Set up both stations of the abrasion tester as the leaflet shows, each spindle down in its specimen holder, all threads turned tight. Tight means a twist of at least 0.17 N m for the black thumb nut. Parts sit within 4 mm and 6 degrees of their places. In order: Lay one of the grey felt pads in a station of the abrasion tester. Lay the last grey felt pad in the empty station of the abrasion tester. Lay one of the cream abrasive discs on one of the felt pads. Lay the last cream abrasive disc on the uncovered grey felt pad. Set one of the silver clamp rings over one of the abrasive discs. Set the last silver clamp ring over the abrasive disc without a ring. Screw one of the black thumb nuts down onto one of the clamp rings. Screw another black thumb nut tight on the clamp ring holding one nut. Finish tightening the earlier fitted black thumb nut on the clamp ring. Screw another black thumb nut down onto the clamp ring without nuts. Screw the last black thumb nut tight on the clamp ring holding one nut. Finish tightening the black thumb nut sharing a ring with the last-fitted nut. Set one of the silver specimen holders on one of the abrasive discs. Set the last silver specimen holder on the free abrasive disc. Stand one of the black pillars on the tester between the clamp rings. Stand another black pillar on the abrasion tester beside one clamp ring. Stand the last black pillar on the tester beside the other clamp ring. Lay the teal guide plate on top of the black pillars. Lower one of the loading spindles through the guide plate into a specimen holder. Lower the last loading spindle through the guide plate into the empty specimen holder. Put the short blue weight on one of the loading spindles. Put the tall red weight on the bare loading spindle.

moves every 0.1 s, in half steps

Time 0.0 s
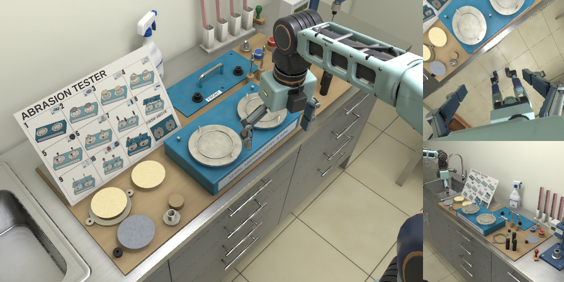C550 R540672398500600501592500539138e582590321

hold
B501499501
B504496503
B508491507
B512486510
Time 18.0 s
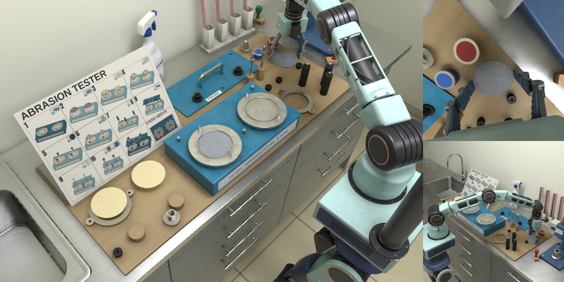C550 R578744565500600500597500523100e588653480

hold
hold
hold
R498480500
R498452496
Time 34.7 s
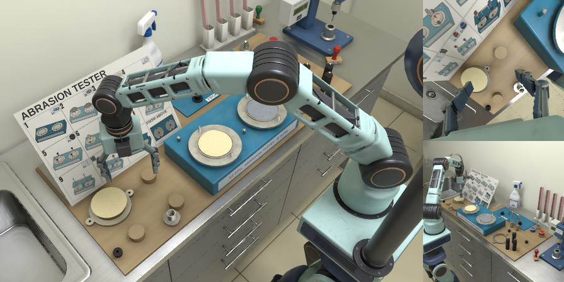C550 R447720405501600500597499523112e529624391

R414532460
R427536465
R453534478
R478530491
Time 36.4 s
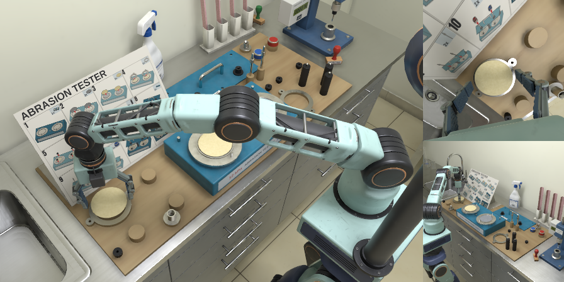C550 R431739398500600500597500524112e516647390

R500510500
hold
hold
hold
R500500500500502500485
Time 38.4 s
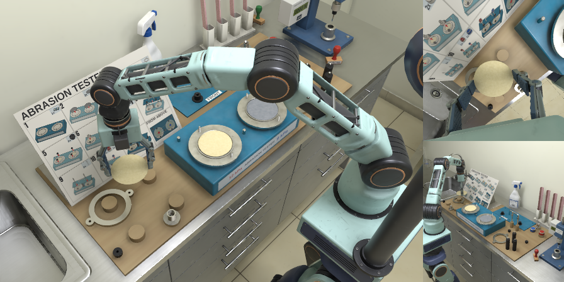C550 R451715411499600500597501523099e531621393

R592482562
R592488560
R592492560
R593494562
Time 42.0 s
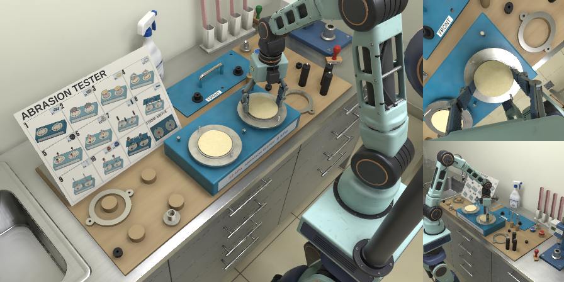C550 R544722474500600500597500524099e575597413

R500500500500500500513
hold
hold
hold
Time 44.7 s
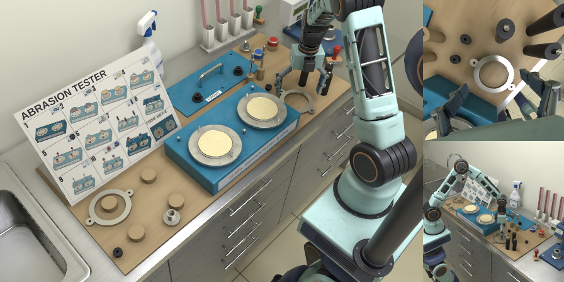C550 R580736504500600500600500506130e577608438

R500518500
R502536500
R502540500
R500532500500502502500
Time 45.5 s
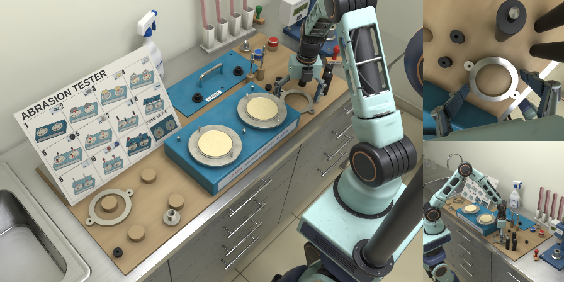C550 R580746504500600500600500506130e576613443

hold
R500500500500500500482
hold
hold
hold
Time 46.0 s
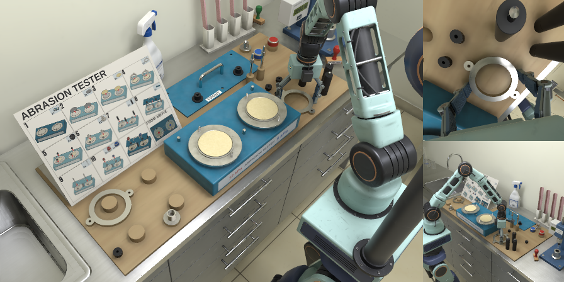C550 R580746504500600500600500506117e576613443

hold
hold
R500500500500500500492
hold
hold
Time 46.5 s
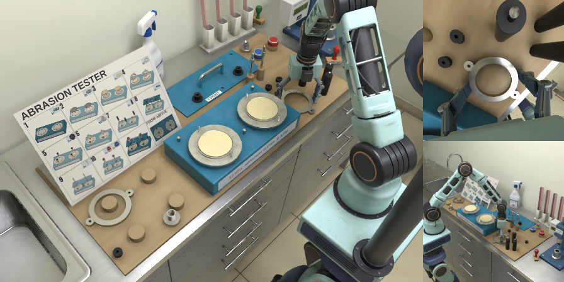C550 R580746504500600500600500506117e576613443

hold
hold
R500478500
R498454500
R494428498
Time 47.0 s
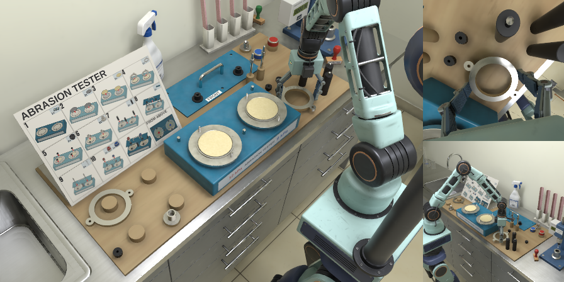C550 R580739504500600499600500506117e577611441

R488408490
R477402481
R467412471
R454428460
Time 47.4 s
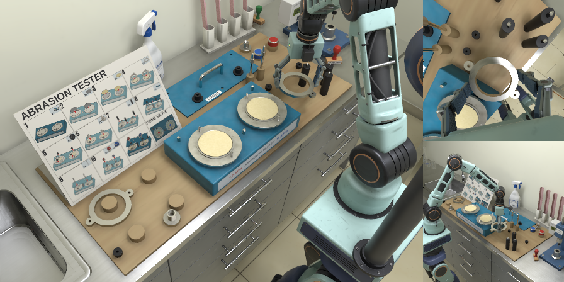C550 R574720499500600500600500506117e578602428

R442442452500500500500
R432460443
R426474439
R427484437
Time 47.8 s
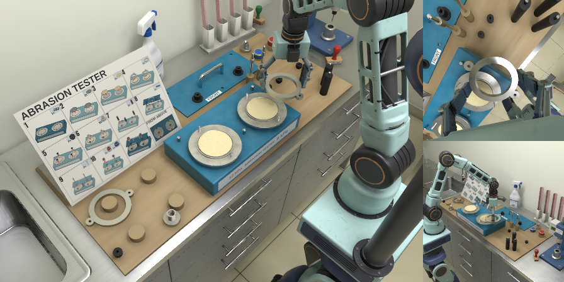C550 R559712486500600500600500506117e579596416

R427488437
R432496441
R442506450
R465516471
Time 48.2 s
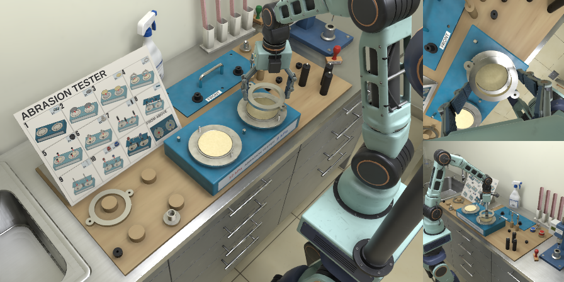C550 R545713474500600500600500506117e578594409

R486520489
R498514498
hold
hold
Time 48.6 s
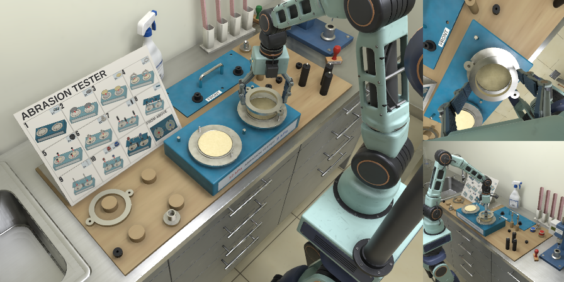C550 R545716474500600500600500506117e576595410

hold
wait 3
R500504500
R500512500
R500516500
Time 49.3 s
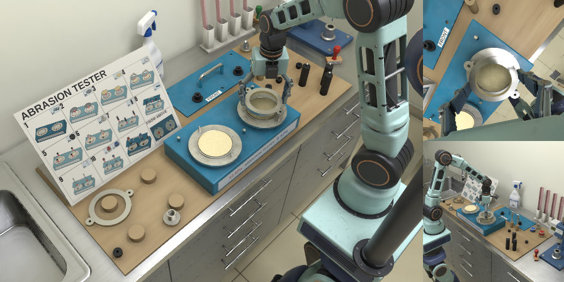C550 R545717474500600500600500506117e576595411

R500514500
R500508498
hold
hold
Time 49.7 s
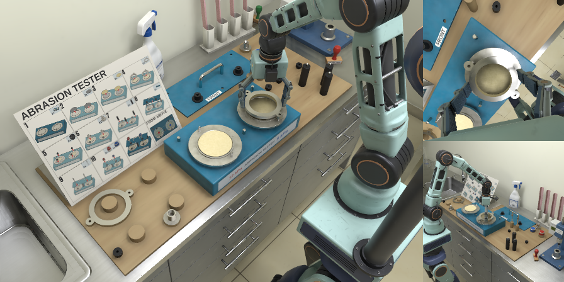C550 R545720474500600500600500506117e575596412

R500496500
R500498500
R500504500
R500510500
R500512500
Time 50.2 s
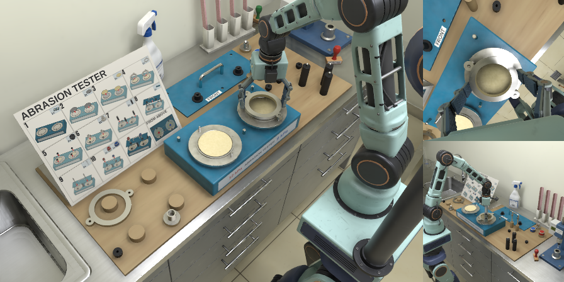C550 R545721474500600500600500506117e574596412

R500512500
hold
hold
R500502500500500500511
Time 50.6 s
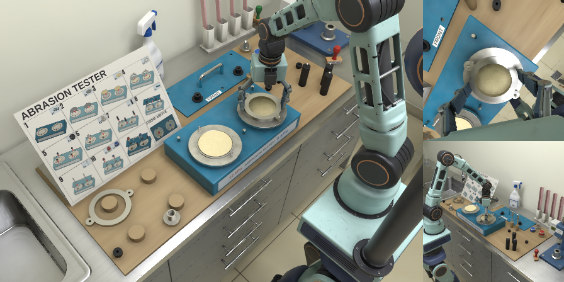C550 R545723474500600500600500506117e573597413

hold
hold
hold
hold
hold
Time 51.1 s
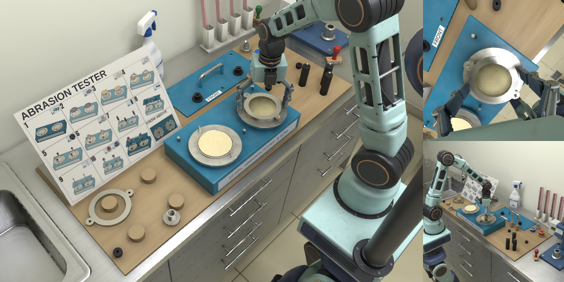C550 R545723474500600500600500506128e573597413

R494478496500496500500
R485458487500492500500
R455458468500488500500
R428472451500484500500
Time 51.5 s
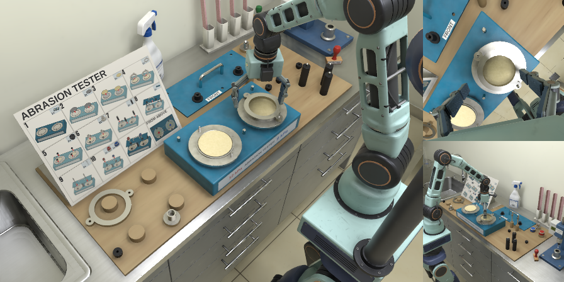C550 R538715469499600500599501513128e576595409

R412486442500478498500
R410496440500476500500
R410502438500474500500
R410504438500472500500
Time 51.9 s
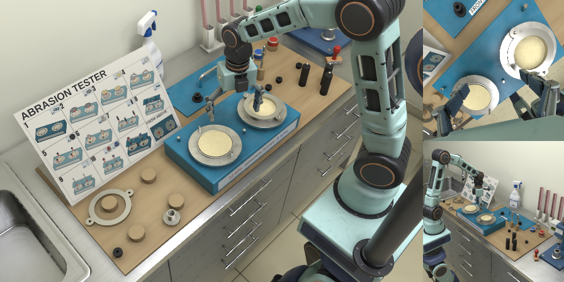C550 R518715456500600500595499531128e571596405

R410504438498470500500
R410502440498470502500
R410502438500468502500e459516486
R409502436500466502500
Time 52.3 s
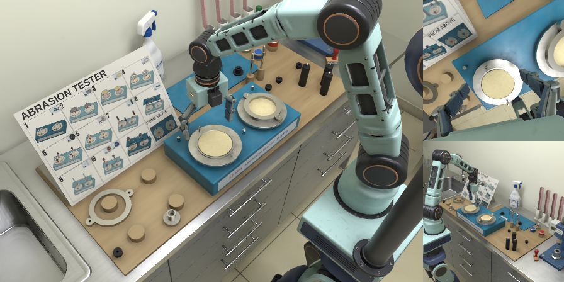C550 R499715442501600500585499553128e563599403

R408502438500466502500
R410502440498466502500
R410504440498466502500
R408504438500466502500
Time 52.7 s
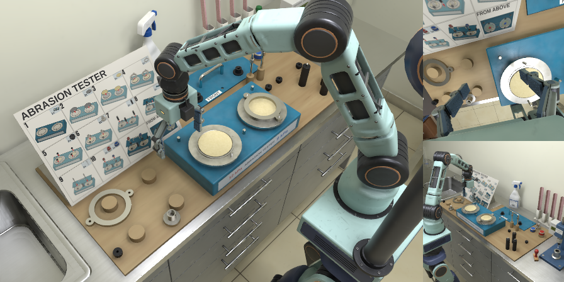C550 R479716429500600500568500573128e552604401

R409502436500466502500
R412502438500468500500
R410502440500468502500
R408504438500468502500
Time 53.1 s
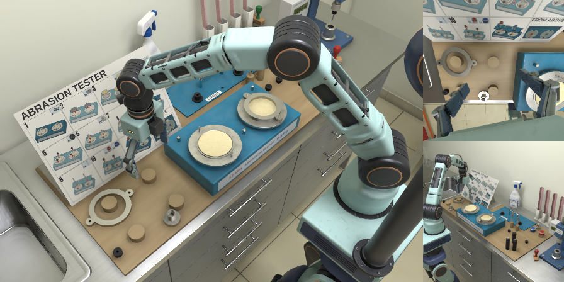C550 R459716415500600500548500588128e540613399

R410508438500470502500
R412516440498474502500
R414528442498476502500
R420544447500476502500
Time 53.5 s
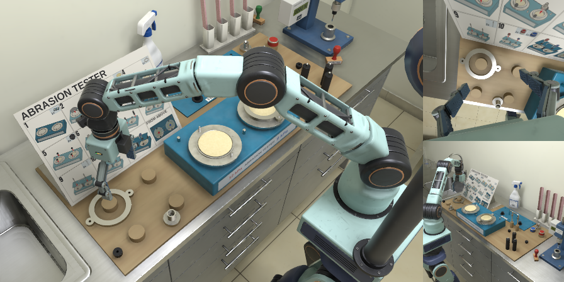C550 R440721402501600500530500595128e526628396

R438562457500480502500
R457572472500484502500
R477562487500490502500
R492540496
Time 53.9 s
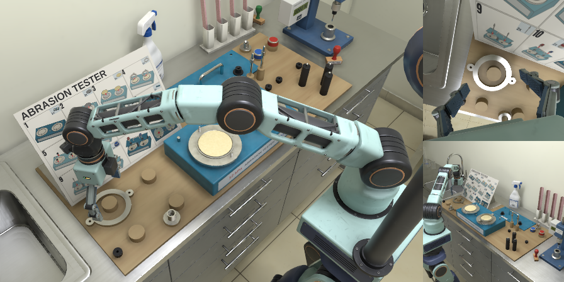C550 R432734397501600500520500598128e517644393

R500518500
R502506502500500502500
hold
hold
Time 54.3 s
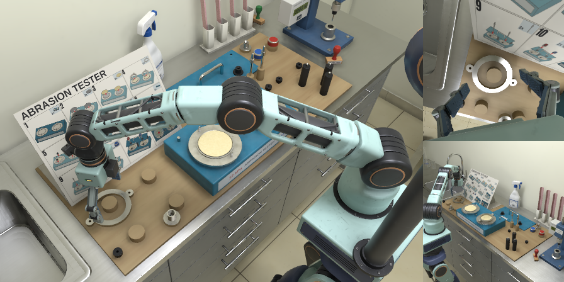C550 R432736397500600500520500598128e517644393

hold
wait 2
R498518496
R496534494
R496540496
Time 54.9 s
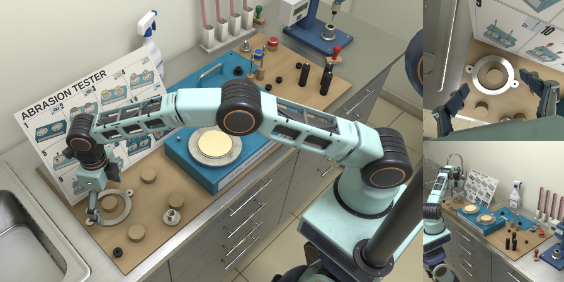C550 R432739396500600500520500598128e516646393

R498534500
R500524500
R502518500
R500510500
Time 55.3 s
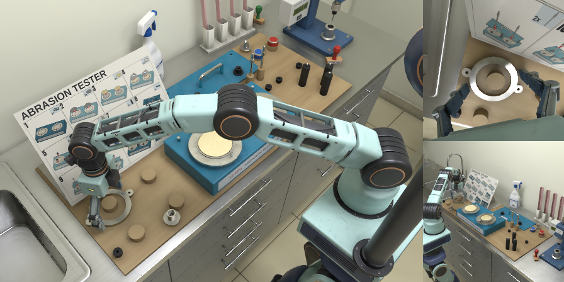C550 R432745396500600500520500598128e515648393

hold
hold
hold
R500500500500500500483
hold
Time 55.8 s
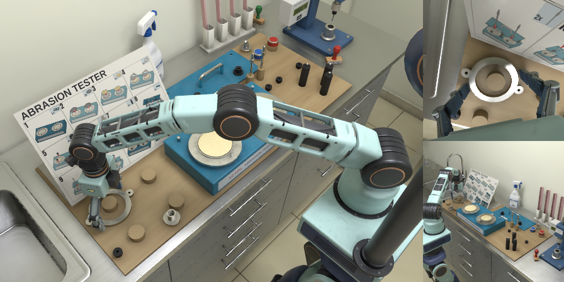C550 R432745396500600500520500598126e515649393

hold
hold
hold
hold
R500500500500500500492
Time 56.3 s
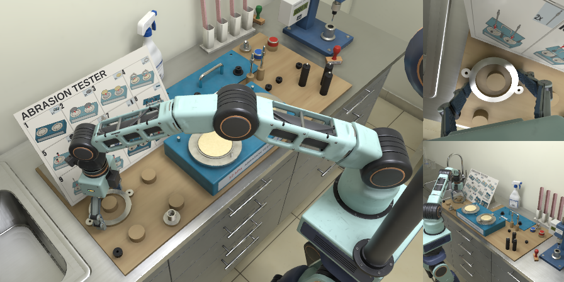C550 R432745396500600500520500598117e515649393

hold
hold
hold
hold
R502476500500496500500
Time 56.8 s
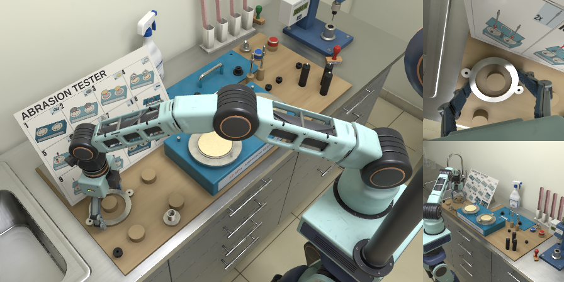C550 R432745396500600500519500598117e515649393

R508452504500490500500
R525426515500480500500
R547420526500468500500
R567428537498458500500
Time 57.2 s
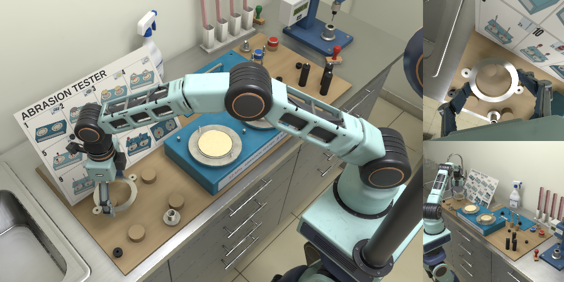C550 R439731400499600500500500600117e521636395

R582446545498454498500
R590462550500448498500
R590470550500444498500
R590472550500442498500
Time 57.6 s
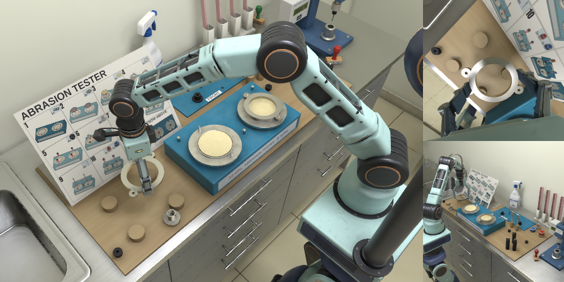C550 R458723411500600500461500592117e536618403

R592472552500440498500
R592472550498440498500
R590474550498440498500
R590474552500442500500
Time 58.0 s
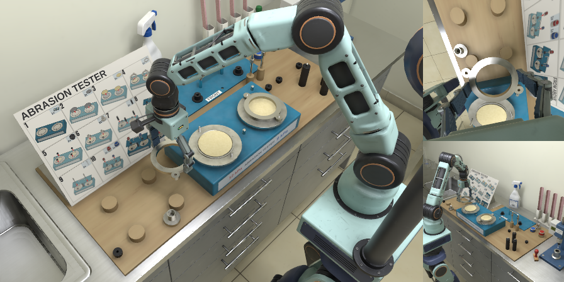C550 R478718422500600500424500565117e552606410

R590474550500444500500
R592472550500448498500
R590474550500454498500
R584480548500460498500
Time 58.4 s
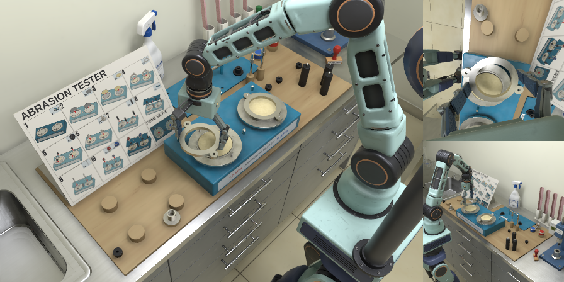C550 R498713433499600500405499532117e568598411

R574490541500470498500
R547506526500482498500
R519518513500490498500
R504516504
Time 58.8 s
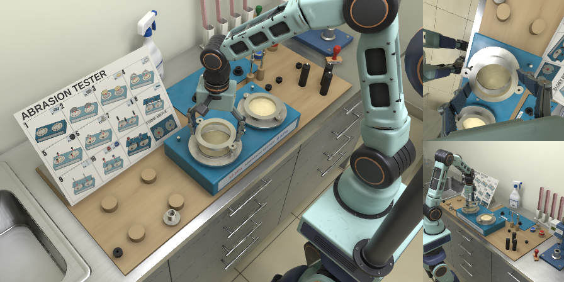C550 R507715438500600500402500520117e574596411

R500504500
hold
hold
hold
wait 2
